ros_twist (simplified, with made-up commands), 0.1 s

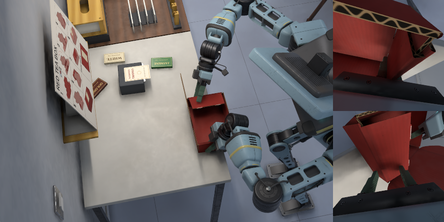R 528 -185 884, 38 62 -69, 1 74 67, 58. L 531 32 824, 50 0 -86, 0 100 0, 9. Base. Camera 765 784 2468, -5 -51 -86, -98 18 -5

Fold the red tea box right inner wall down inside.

right_twist: {linear: {x: 0.005, y: 0.017, z: -0.030}, angular: {x: -1.05, y: -0.18, z: -0.07}}
right_gripper: {position: 0.054}
left_twist: {linear: {x: 0.000, y: 0.000, z: 0.000}, angular: {x: 0.00, y: 0.00, z: 0.00}}
left_gripper: {position: 0.000}
cmd_vel: {linear: {x: 0.000, y: 0.000}, angular: {z: 0.00}}
